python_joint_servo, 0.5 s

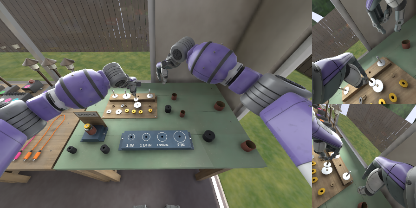R joints 97 24 -71 76 61 -63 21, 639 -32 185, 1 1 -100, 87 50 1, 15, tips 15 24 125, 15 64 126, 6 43 74, -10 40 66. L joints 85 38 -69 97 38 -69 53, 597 124 127, 5 0 -100, -99 9 -5, 0, tips 16 -39 124, 16 -56 125, 6 -44 65, -10 -42 58. Torso joints 464. Base. Head 0 48. Camera 150 0 530, 67 0 -74, 0 -100 0
right.servo_j([1.696, 0.417, -1.243, 1.319, 1.067, -1.095, 0.358])
right.gripper.move(0.015)
right.move_thumb(0.015, 0.024, 0.125)
right.move_index(0.015, 0.064, 0.126)
right.move_middle(0.006, 0.043, 0.074)
right.move_ring(-0.010, 0.040, 0.066)
left.servo_j([1.480, 0.668, -1.212, 1.690, 0.665, -1.210, 0.926])
left.gripper.move(0.000)
left.move_thumb(0.016, -0.039, 0.124)
left.move_index(0.016, -0.056, 0.125)
left.move_middle(0.006, -0.044, 0.065)
left.move_ring(-0.010, -0.042, 0.058)
torso.move(0.464)
base.move(0.000, 0.000, 0.000)
head.move(-0.001, 0.837)

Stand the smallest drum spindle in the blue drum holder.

right.servo_j([1.662, 0.288, -1.267, 1.163, 1.007, -1.010, 0.348])
right.gripper.move(0.004)
right.move_thumb(0.015, 0.033, 0.123)
right.move_index(0.016, 0.056, 0.123)
right.move_middle(0.006, 0.044, 0.071)
right.move_ring(-0.010, 0.041, 0.063)
left.servo_j([1.409, 0.897, -1.212, 2.017, 0.786, -1.094, 0.748])
left.move_thumb(0.016, -0.045, 0.122)
left.move_index(0.017, -0.050, 0.123)
left.move_ring(-0.010, -0.041, 0.058)
